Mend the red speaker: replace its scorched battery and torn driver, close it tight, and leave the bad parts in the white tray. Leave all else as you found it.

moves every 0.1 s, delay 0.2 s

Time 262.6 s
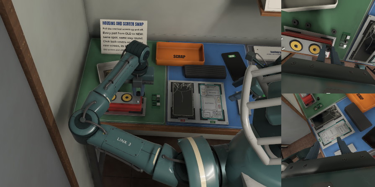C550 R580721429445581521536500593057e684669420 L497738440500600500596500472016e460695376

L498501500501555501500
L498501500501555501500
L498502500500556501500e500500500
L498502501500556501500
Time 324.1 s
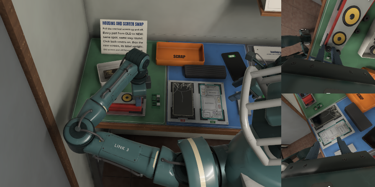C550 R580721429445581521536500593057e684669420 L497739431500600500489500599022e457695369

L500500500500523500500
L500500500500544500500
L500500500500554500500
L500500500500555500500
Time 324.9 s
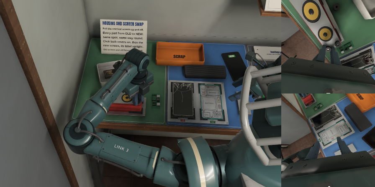C550 R580721429445581521536500593057e684669420 L497739431500600500587500550016e457696369

L500500500500556501500e500499500
L500500500500556501500
L500500500500556501500
L500500500500556501500
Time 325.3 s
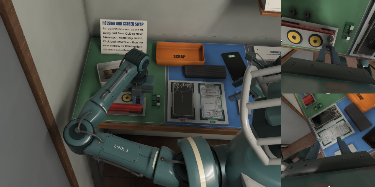C550 R580721429445581521536500593057e684669420 L497739431501600500595499468016e457697369

L499500500500555501500e500500500
L499500500501556501500
L499500500501556501500
L500500500501556502500e500498499
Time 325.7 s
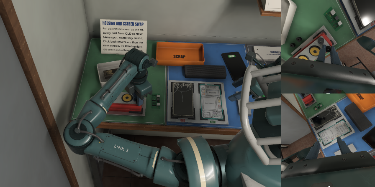C550 R580721429445581521536500593057e684669420 L497739431501600500540499408016e457697369

L500500501501556502500
L500500501500556501500
L500500501500556500500
L500500500501554500500
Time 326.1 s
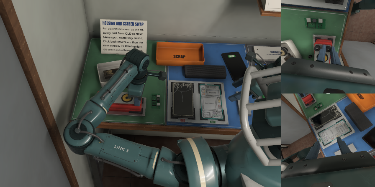C550 R580721429445581521536500593057e684669420 L497739431500600499459500409016e457697369

R500500500 L500500500500498500500
hold
hold
hold
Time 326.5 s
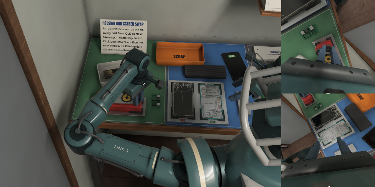C550 R580721429445581521536500593057e684669420 L497739431500600500442500418016e457698369

hold
L500500500500507500500
L500500500500516500500
L500500500500520500500
L500500500500519500500
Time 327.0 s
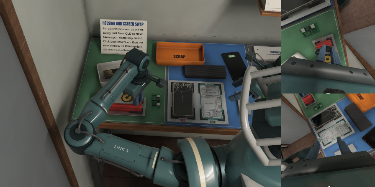C550 R580721429445581521536500593057e684669420 L497739431500600500437500422016e457698369

L500500500500513500500
hold
hold
L500500501500501500510
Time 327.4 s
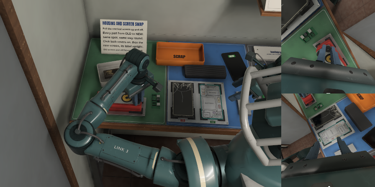C550 R580721429445581521536500593057e684669420 L497739431500600500422500438016e457699369

L500500501500501500507
hold
hold
hold
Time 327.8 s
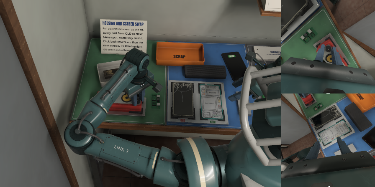C550 R580721429445581521536500593057e684669420 L497739431500600500421500438023e457699369

hold
L500498500
L500496500
L500493500e500493499
L500490500500499500504e500494500
L496489504500496500500e501495502
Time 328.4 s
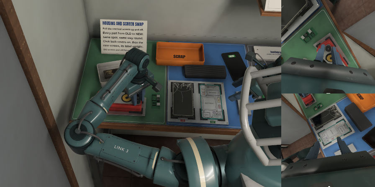C550 R580721429445581521536500593057e684669420 L497738431500600500421500438023e457697369

L493490508500491500500e502497505
L491493510500476500500e502498505
L491498509500461500500e501499503
L489501511500453500500e502499505
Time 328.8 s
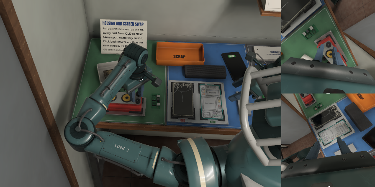C550 R580721429445581521536500593057e684669420 L495733434500600500429500430027e458696371

L488502513500451500500e502499505
L487502514500451500500e502500505
L487502515501451500500e503498507
L486503515501450500500
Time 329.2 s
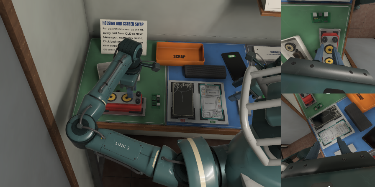C550 R580721429445581521536500593057e684669420 L490734439500600500491500400027e459695373

L486503515500451500500
L486503515500451499500
L486503515500451500500
L487504514500451500500
